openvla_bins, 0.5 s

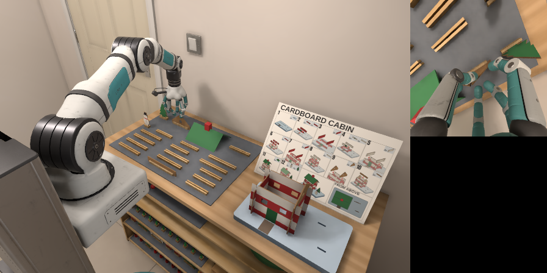R -143 -125 1350, 0 81 59, 61 -47 64, 19, tips 0 -16 147, 41 -13 147, 11 15 146, -11 14 147, -41 -13 147. Base. Camera 1577, -1 -81 -59

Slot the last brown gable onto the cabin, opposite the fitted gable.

128 151 145 128 128 128 31 128 128 128 128 128 128 128 128 128 128 128 128 128 128 128 128 128 128
